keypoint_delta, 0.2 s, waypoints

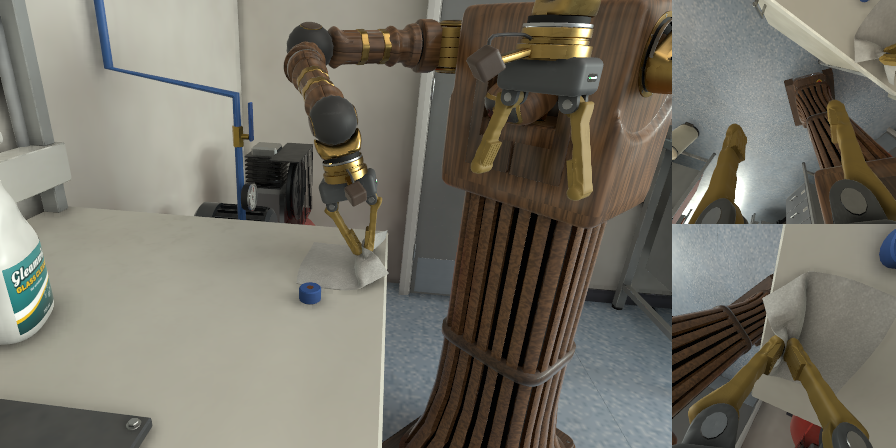R 55 311 666, 26 96 -3, -96 27 13, 1. L 215 128 472, 0 100 0, -62 0 79, 100. Camera 1230, 1 38 92, 100 -3 0

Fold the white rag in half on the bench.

R454512506545477493557482491 L500500500500500500500500500
